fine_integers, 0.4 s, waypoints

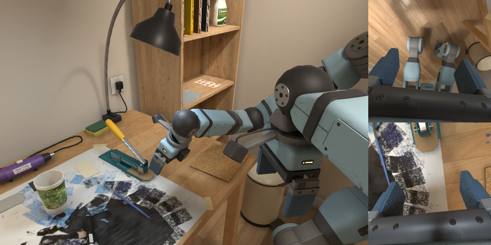R 678 -249 110, 30 -30 -90, -70 -71 0, 94. L 503 92 286, 0 0 -100, 0 -100 0, 94. Camera 719 403 586, -13 -88 -46, -99 14 1
67792,-24879,10965,26955,-11034,6008,9355,50273,9243,28626,31415,7,-1,9400

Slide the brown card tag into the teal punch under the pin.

done
